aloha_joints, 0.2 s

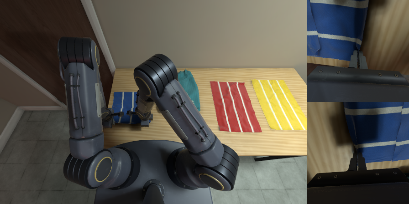R joints -52 70 -15 110 -13 12 -33, 332 48 813, 7 0 -100, 100 0 7, 3. L joints -12 56 -37 130 -56 -14 -43, 325 264 813, 8 0 -100, -100 0 -8, 3. Torso joints 595. Base. Head 0 60. Camera 38 1 1591, 50 0 -87, 0 -100 0
[-0.209, 0.980, -0.649, 2.261, -0.981, -0.236, -0.752, 0.03, -0.900, 1.228, -0.269, 1.923, -0.220, 0.204, -0.580, 0.02, 0.595, 0.000, 0.000, 0.000, -0.002, 1.052]

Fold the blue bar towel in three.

[-0.203, 0.984, -0.638, 2.248, -0.984, -0.226, -0.746, 0.00, -0.891, 1.233, -0.269, 1.914, -0.223, 0.207, -0.585, 0.00, 0.594, 0.000, 0.000, 0.000, 0.000, 1.052]
